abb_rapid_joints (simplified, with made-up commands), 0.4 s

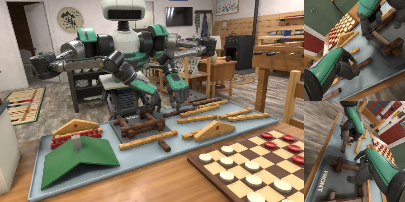R joints 90 43 -76 93 97 -61 -28, 564 -72 69, -1 0 -100, 31 95 0, 41, tips 15 8 124, 15 85 125, 6 44 69, -10 41 61, -22 40 55. L joints 94 42 -90 117 44 -79 79, 529 66 46, 0 0 -100, -100 2 0, 13, tips 15 -27 124, 15 -67 125, 7 -43 74, -10 -40 66, -21 -40 59. Torso joints 152. Base. Camera 1216 -326 340, -88 36 -32, 40 91 -6
T_ROB_R: MoveAbsJ [89.6,43.2,-76.5,92.8,96.6,-60.6,-28.0], v10, fine, tool0;
T_ROB_R: g_MoveTo 41.3;
T_ROB_R: Set_thumb [14.8,8.2,124.1];
T_ROB_R: Set_index [14.6,84.8,125.3];
T_ROB_R: Set_middle [6.4,44.2,69.0];
T_ROB_R: Set_ring [-9.8,40.5,61.0];
T_ROB_R: Set_little [-21.8,39.8,55.4];
T_ROB_L: MoveAbsJ [94.5,41.8,-89.8,117.2,44.3,-78.5,78.8], v10, fine, tool0;
T_ROB_L: g_MoveTo 12.6;
T_ROB_L: Set_thumb [15.5,-27.3,124.4];
T_ROB_L: Set_index [15.2,-66.8,125.3];
T_ROB_L: Set_middle [6.6,-43.0,73.9];
T_ROB_L: Set_ring [-9.9,-40.1,65.7];
T_ROB_L: Set_little [-21.2,-39.5,59.2];
Set_torso [152.3];
Set_base [0.0,0.0,0.0];

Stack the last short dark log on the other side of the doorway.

T_ROB_R: MoveAbsJ [94.4,39.9,-80.4,87.9,81.2,-55.7,2.1], v200, fine, tool0;
T_ROB_R: g_MoveTo 41.4;
T_ROB_R: Set_thumb [14.8,8.7,124.1];
T_ROB_R: Set_index [14.6,84.2,125.3];
T_ROB_R: Set_middle [6.4,43.2,74.0];
T_ROB_R: Set_ring [-9.8,40.8,65.0];
T_ROB_R: Set_little [-21.8,39.9,58.1];
T_ROB_L: MoveAbsJ [94.2,41.4,-90.0,117.1,43.9,-79.2,79.9], v10, fine, tool0;
T_ROB_L: g_MoveTo 12.5;
T_ROB_L: Set_thumb [15.5,-27.4,124.4];
T_ROB_L: Set_index [15.3,-66.6,125.2];
T_ROB_L: Set_middle [6.6,-43.4,73.3];
T_ROB_L: Set_ring [-10.0,-40.1,65.5];
T_ROB_L: Set_little [-20.9,-39.6,59.3];
Set_base [0.1,-0.1,0.0];
